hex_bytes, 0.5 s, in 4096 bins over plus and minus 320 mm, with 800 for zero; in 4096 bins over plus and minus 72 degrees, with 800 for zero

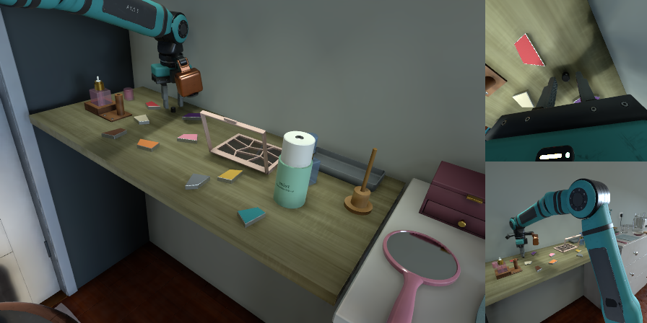R -192 381 990, 0 100 0, 86 0 51, 36. Camera 409, 3 50 86, 100 -7 0

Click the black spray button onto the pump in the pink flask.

8047FF828800800800FF2
